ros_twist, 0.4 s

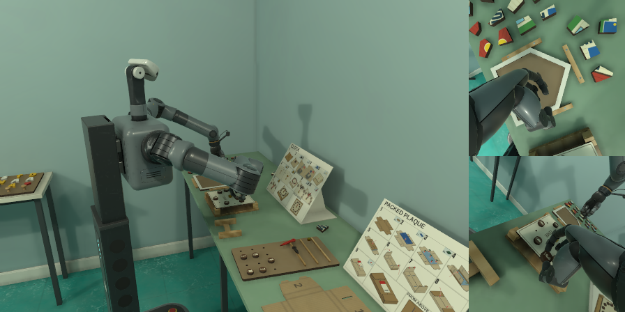R 478 -22 85, -1 2 -100, -5 100 2, 10, tips 17 28 107, 26 64 109, 6 45 63, -13 42 57. L 601 355 107, 8 -70 -71, -8 -71 70, 14, tips 17 -25 107, 26 -68 109, 6 -44 74, -13 -40 67. Base. Camera -291 -1381 830, 46 83 -32, 87 -49 -2

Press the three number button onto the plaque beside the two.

right_twist: {linear: {x: 0.016, y: 0.087, z: -0.078}, angular: {x: 0.01, y: 0.01, z: 0.00}}
right_gripper: {position: 0.000}
right_thumb: {thumb_x: 0.000, thumb_y: 0.000, thumb_z: 0.000}
right_index: {index_x: 0.000, index_y: 0.000, index_z: 0.000}
right_middle: {middle_x: 0.000, middle_y: 0.000, middle_z: 0.000}
right_ring: {ring_x: 0.000, ring_y: 0.000, ring_z: 0.000}
left_twist: {linear: {x: 0.000, y: 0.000, z: 0.000}, angular: {x: 0.00, y: 0.00, z: 0.00}}
left_gripper: {position: 0.014}
left_thumb: {thumb_x: 0.000, thumb_y: 0.000, thumb_z: 0.000}
left_index: {index_x: 0.000, index_y: 0.000, index_z: 0.000}
left_middle: {middle_x: 0.000, middle_y: 0.000, middle_z: 0.000}
left_ring: {ring_x: 0.000, ring_y: 0.000, ring_z: 0.000}
cmd_vel: {linear: {x: 0.000, y: 0.000}, angular: {z: 0.000}}
